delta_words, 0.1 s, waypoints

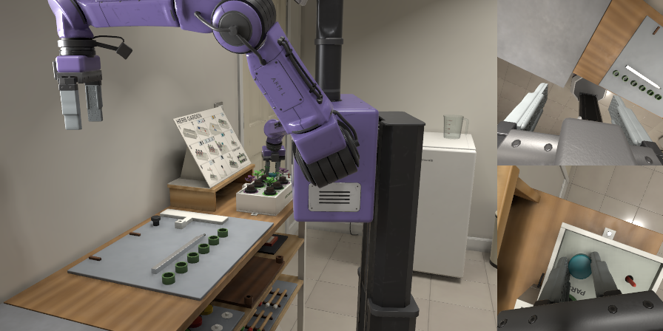R 97 524 1967, -4 96 27, 99 1 13, 33. L -325 129 910, 0 100 0, 7 0 100, 94. Base. Camera 613, 0 24 97, 100 1 0

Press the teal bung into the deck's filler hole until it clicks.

R down 1 away 1 tipnear 1 close 17 L left 1 away 1 tipaway 0 B500500500
